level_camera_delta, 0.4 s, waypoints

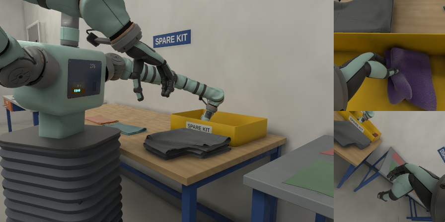R -30 47 530, 8 100 4, 85 -9 52, 47, tips 13 10 105, 18 69 105, 4 69 105. L 185 314 1345, -29 77 57, 27 -50 82, 0, tips 27 -38 104, 17 -54 104, 3 -39 106. Base. Camera 349, 0 16 99, 100 0 0

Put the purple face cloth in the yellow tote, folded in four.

R500500500500500500499t500500500i500500500m500500500 L503501496500500500500t490469481i500516495m502513491 B500500500
